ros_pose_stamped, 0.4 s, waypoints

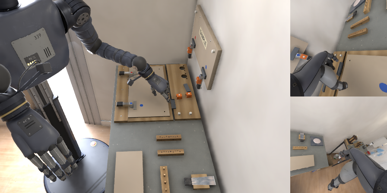R 504 -192 1301, 0 0 -100, 100 0 0, 96, tips 15 -12 123, 21 106 124, 4 106 125, -13 107 122, -28 104 102. L 398 410 937, 12 24 -96, -99 5 -11, 53, tips 15 0 124, 15 -93 125, 7 -43 74, -10 -40 66, -21 -39 60. Base. Camera 847 -263 1783, -44 53 -72, 77 63 -1
right_pose: {position: {x: 0.5042, y: -0.1925, z: 1.3014}, orientation: {x: -0.707, y: -0.707, z: 0.000, w: 0.000}}
right_gripper: {position: 0.0960}
right_thumb: {thumb_x: 0.0149, thumb_y: -0.0120, thumb_z: 0.1231}
right_index: {index_x: 0.0211, index_y: 0.1056, index_z: 0.1242}
right_middle: {middle_x: 0.0039, middle_y: 0.1063, middle_z: 0.1253}
right_ring: {ring_x: -0.0125, ring_y: 0.1067, ring_z: 0.1216}
right_little: {little_x: -0.0282, little_y: 0.1043, little_z: 0.1022}
left_pose: {position: {x: 0.3981, y: 0.4095, z: 0.9366}, orientation: {x: -0.689, y: 0.712, z: 0.046, w: 0.126}}
left_gripper: {position: 0.0526}
left_thumb: {thumb_x: 0.0151, thumb_y: -0.0004, thumb_z: 0.1240}
left_index: {index_x: 0.0153, index_y: -0.0930, index_z: 0.1252}
left_middle: {middle_x: 0.0065, middle_y: -0.0431, middle_z: 0.0741}
left_ring: {ring_x: -0.0098, ring_y: -0.0400, ring_z: 0.0660}
left_little: {little_x: -0.0214, little_y: -0.0389, little_z: 0.0596}
base: {forward: 0.0000, left: 0.0000, turn_left: 0.000}

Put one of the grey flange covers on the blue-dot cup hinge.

right_pose: {position: {x: 0.5040, y: -0.1924, z: 1.3015}, orientation: {x: -0.707, y: -0.707, z: 0.000, w: 0.000}}
left_pose: {position: {x: 0.4208, y: 0.4323, z: 0.9358}, orientation: {x: -0.513, y: 0.813, z: 0.096, w: 0.259}}
left_gripper: {position: 0.0525}
left_thumb: {thumb_x: 0.0150, thumb_y: -0.0005, thumb_z: 0.1239}
left_index: {index_x: 0.0154, index_y: -0.0930, index_z: 0.1252}
left_middle: {middle_x: 0.0065, middle_y: -0.0431, middle_z: 0.0738}
left_ring: {ring_x: -0.0101, ring_y: -0.0400, ring_z: 0.0654}
left_little: {little_x: -0.0210, little_y: -0.0387, little_z: 0.0589}
